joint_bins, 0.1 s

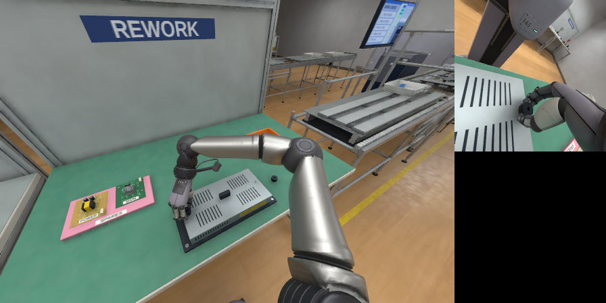R joints 111 42 71 99 -38 -80 -87, 403 -48 865, 0 0 -100, -71 71 0, 18, tips 12 25 104, 20 55 105, 5 56 105, -8 35 48. Torso joints 621. Base. Camera 127 -42 1305, 68 -36 -63, -47 -88 0

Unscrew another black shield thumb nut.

124 115 132 119 121 106 97 10 128 128 128 128 128 128 128 128 128 128 128 128 128 128 128 128
